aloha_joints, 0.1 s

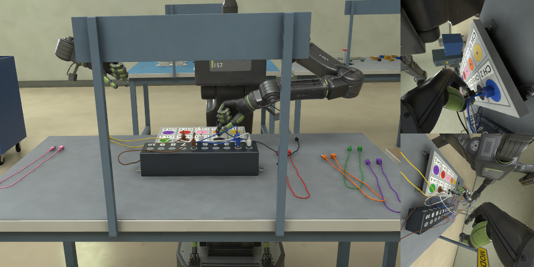R joints 89 92 -86 93 -24 83 27, 396 -368 271, 65 57 -51, -65 76 1, 13, tips 15 27 124, 15 66 125, 6 43 74, -10 40 66, -22 39 59. L joints 60 41 -84 120 102 -41 -113, 313 -43 86, 37 -68 -63, 90 44 5, 3, tips 18 -34 125, 16 -59 125, 6 -45 62, -11 -43 56, -22 -41 51. Torso joints 456. Base. Camera 1724 -40 530, -95 -5 -31, -5 100 -2
[1.055, 0.711, -1.475, 2.095, 1.774, -0.719, -1.964, 0.03, 0.018, -0.034, 0.125, 0.016, -0.059, 0.125, 0.006, -0.045, 0.062, -0.011, -0.043, 0.056, -0.022, -0.041, 0.051, 1.560, 1.603, -1.501, 1.623, -0.418, 1.450, 0.467, 0.13, 0.015, 0.027, 0.124, 0.015, 0.066, 0.125, 0.006, 0.043, 0.074, -0.010, 0.040, 0.066, -0.022, 0.039, 0.059, 0.456, 0.000, 0.000, 0.000]

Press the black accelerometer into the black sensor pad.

[1.042, 0.707, -1.479, 2.082, 1.769, -0.715, -1.979, 0.00, 0.017, -0.046, 0.121, 0.018, -0.049, 0.121, 0.006, -0.045, 0.062, -0.011, -0.044, 0.056, -0.021, -0.041, 0.052, 1.560, 1.603, -1.501, 1.622, -0.418, 1.450, 0.467, 0.13, 0.015, 0.027, 0.124, 0.015, 0.066, 0.125, 0.006, 0.044, 0.074, -0.010, 0.040, 0.067, -0.022, 0.039, 0.059, 0.456, 0.000, 0.000, 0.000]
